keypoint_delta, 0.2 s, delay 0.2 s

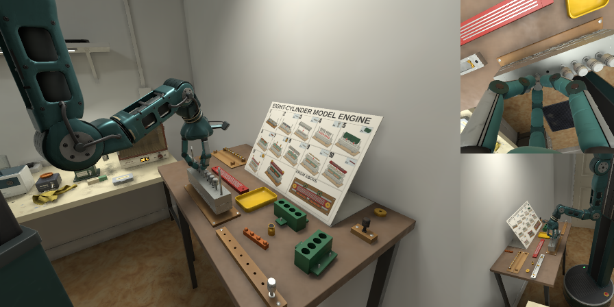R -117 276 624, -1 100 -3, -35 -3 -93, 10, tips 0 -12 152, 12 7 152, -12 7 152. Base. Camera 395, -3 37 93, 100 7 0

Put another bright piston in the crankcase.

R500501500502500504498500496t500499500i501500500m499500500 B500500500
